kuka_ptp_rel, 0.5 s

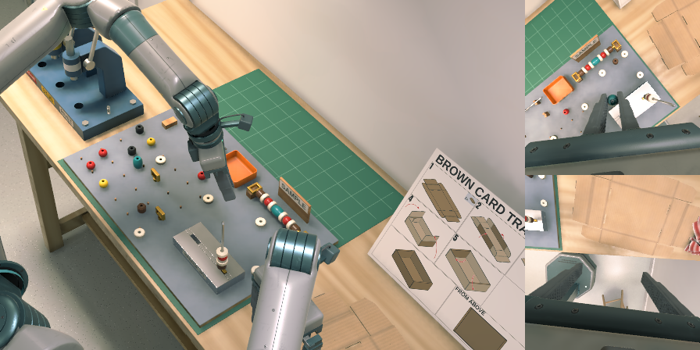R joints 111 74 -88 116 -74 107 -135, 463 -440 272, 0 0 -100, 0 -100 0, 128. L joints 111 16 -108 102 -86 67 60, 617 -21 178, 24 -11 -96, -43 -90 0, 22. Torso joints 674. Base. Camera -8 -986 1480, 40 54 -74, 84 -54 5

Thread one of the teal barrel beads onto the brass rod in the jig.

R: PTP_REL {A1 -0.02, A2 -0.12, A3 -0.02, A4 0.02, A5 -0.01, A6 -0.02, A7 0.12}
L: PTP_REL {A1 4.07, A2 -7.92, A3 3.50, A4 0.00, A5 3.97, A6 1.96, A7 7.49}
L: GRIP(0.3)
